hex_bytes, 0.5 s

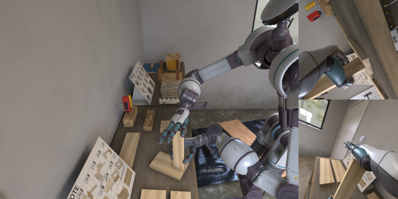R 80 644 699, -15 87 -48, -58 -47 -67, 36, tips 77 127 91, 38 177 119, 6 190 126. L 84 786 732, -55 9 -83, 83 -3 -56, 48, tips 22 -24 153, 30 -93 155, 6 -92 155. Base. Camera 1704, -5 49 87, 100 9 0

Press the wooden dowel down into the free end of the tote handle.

7E57B2888800800800B3B7EA8037F8800800800800800800800800800800800800B80800800800800800800800800800800800800
